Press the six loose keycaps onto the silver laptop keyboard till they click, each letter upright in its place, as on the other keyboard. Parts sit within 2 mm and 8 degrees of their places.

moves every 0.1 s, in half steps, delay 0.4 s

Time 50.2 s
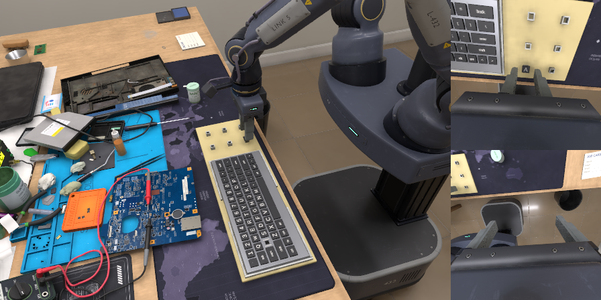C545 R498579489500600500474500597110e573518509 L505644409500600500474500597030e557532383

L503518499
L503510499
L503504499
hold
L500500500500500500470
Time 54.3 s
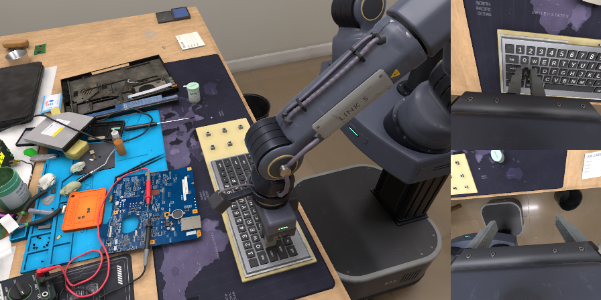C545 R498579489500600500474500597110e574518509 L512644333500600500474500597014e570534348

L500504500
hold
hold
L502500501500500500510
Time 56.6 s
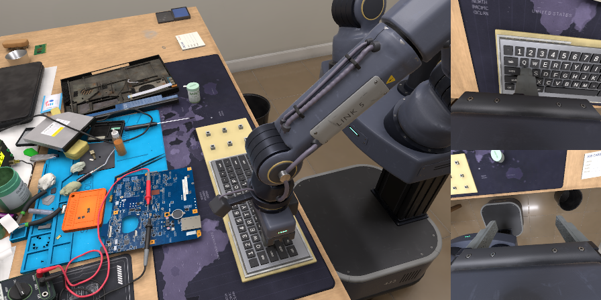C545 R498579489500600500474500597110e573517509 L512647333500600500474500597000e568536347

L502438501500500500540
L502404501499500502540
L502404501500500500540
L502416501500500500540
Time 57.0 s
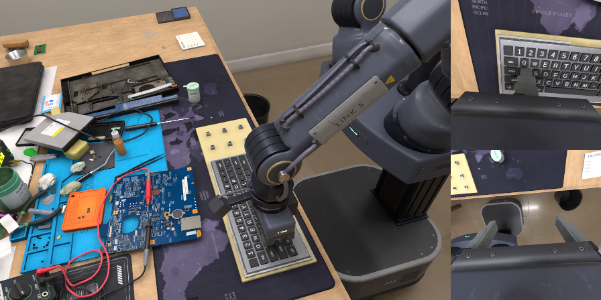C545 R497579489500600500474500597110e573518509 L512646333501600500474500597000e569535347

L502438501500500500540
L502458501500500500540
L503480499500500500540
L501494498502500501536
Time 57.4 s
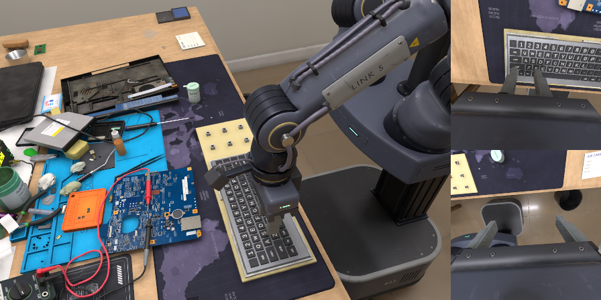C545 R498579489500600500474500597110e574518509 L512627333500600500474500597045e578528350

hold
L502500501
hold
hold
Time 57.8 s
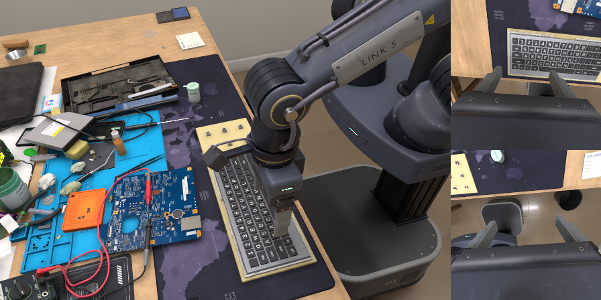C545 R498579489500600500474500597110e573518509 L512621333500600500474500597102e580527351

hold
hold
hold
hold
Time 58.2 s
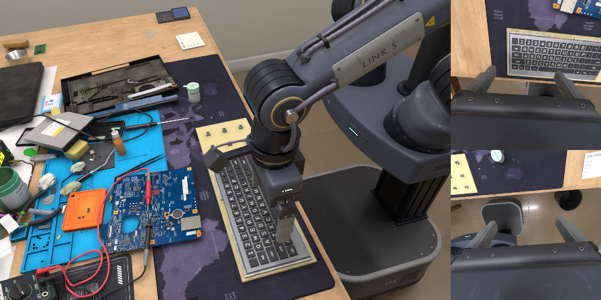C545 R498579489500600500474500597110e573518509 L512621333500600500474500597110e580527351

hold
hold
hold
hold
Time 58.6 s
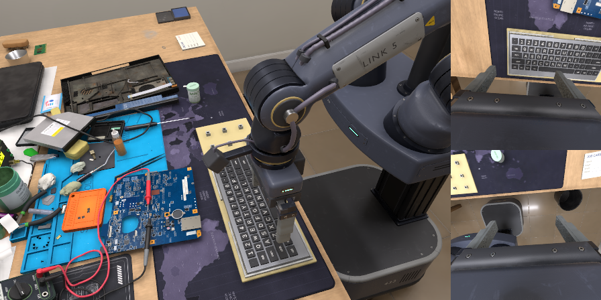C545 R498579489500600500474500597110e574518509 L512621333500600500474500597110e580527351

done
